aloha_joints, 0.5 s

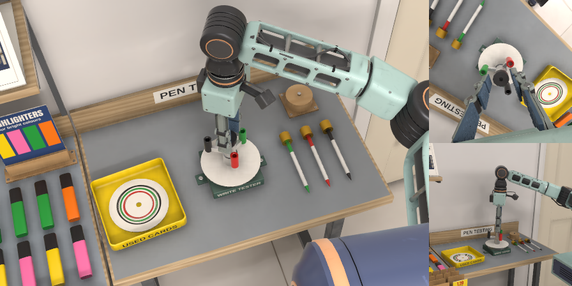R joints 25 90 107 90 -89 107 -172, 543 169 137, 0 0 -100, -84 54 0, 42. Torso joints 309. Base. Camera -150 302 1159, 55 -8 -83, -23 -97 -6
[0.434, 1.563, 1.862, 1.567, -1.562, 1.859, -3.008, 0.30, 0.309, 0.000, 0.000, 0.000]

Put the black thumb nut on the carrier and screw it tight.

[0.434, 1.561, 1.863, 1.565, -1.560, 1.860, -3.009, 0.13, 0.309, 0.000, 0.000, 0.000]
